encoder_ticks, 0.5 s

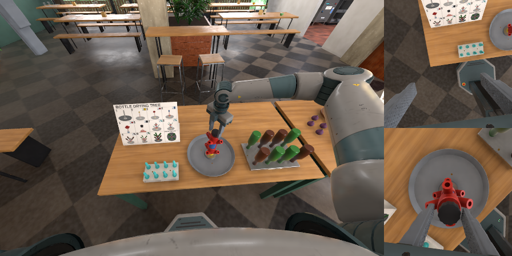R joints 90 36 -105 110 -96 76 132, 560 -164 257, 0 0 -100, -84 -54 0, 54. L joints -9 138 32 102 140 -94 32, 447 359 723, 0 0 -100, 0 -100 0, 128. Torso joints 878. Base. Camera 132 -5 819, 64 -5 -77, -7 -100 0
3068,2461,853,3295,956,2911,3547,54,1951,3615,2413,3206,3639,977,2408,128,878,0,0,2048

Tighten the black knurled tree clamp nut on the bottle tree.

3089,2458,828,3296,969,2891,2727,54,1951,3616,2414,3202,3641,974,2406,128,876,0,0,2048
